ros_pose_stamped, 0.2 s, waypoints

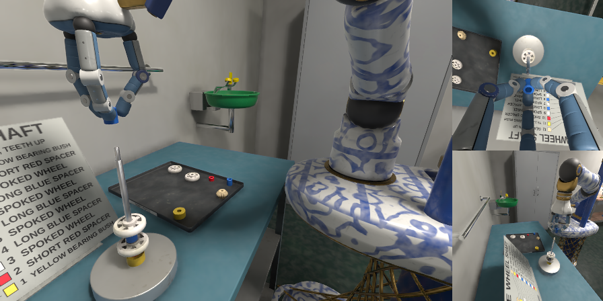R 413 415 295, -1 -1 -100, 36 93 -1, 11, tips 0 -12 146, 12 7 146, -13 8 146. Base. Camera 147 603 338, 42 -85 -34, -90 -44 1
pose: {position: {x: 0.4128, y: 0.4152, z: 0.2945}, orientation: {x: -0.181, y: -0.983, z: 0.004, w: 0.002}}
gripper: {position: 0.0111}
thumb: {thumb_x: 0.0000, thumb_y: -0.0120, thumb_z: 0.1457}
index: {index_x: 0.0120, index_y: 0.0067, index_z: 0.1459}
middle: {middle_x: -0.0125, middle_y: 0.0079, middle_z: 0.1456}
base: {forward: 0.0000, left: 0.0000, turn_left: 0.000}

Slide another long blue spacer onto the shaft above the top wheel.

pose: {position: {x: 0.4138, y: 0.4151, z: 0.2852}, orientation: {x: -0.181, y: -0.983, z: 0.004, w: 0.002}}
gripper: {position: 0.0000}
thumb: {thumb_x: 0.0000, thumb_y: 0.0023, thumb_z: 0.1380}
index: {index_x: -0.0077, index_y: -0.0027, index_z: 0.1339}
middle: {middle_x: 0.0059, middle_y: -0.0036, middle_z: 0.1339}
base: {forward: 0.0000, left: 0.0001, turn_left: 0.000}
